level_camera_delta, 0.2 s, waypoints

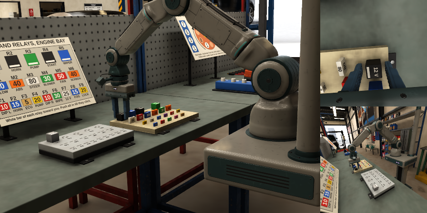R -160 356 1464, 1 100 0, -79 0 62, 43. Base. Camera 1247, -1 22 98, 100 4 0

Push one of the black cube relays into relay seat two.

R500500500500500500481 B500500500
